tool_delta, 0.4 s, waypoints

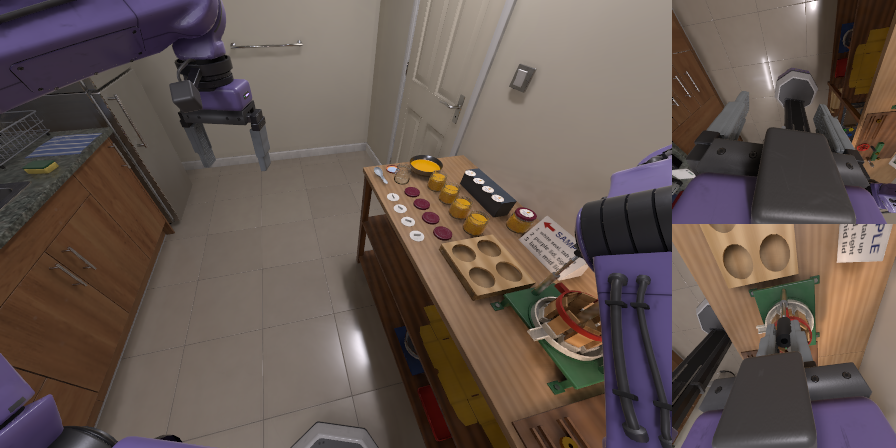R 592 438 362, 0 100 0, 98 0 21, 21. L -178 225 385, 0 100 0, 99 0 -11, 94. Base. Camera 707, 0 71 70, 100 0 0

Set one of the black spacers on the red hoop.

R500500512500500500479 L500500500 B500500500
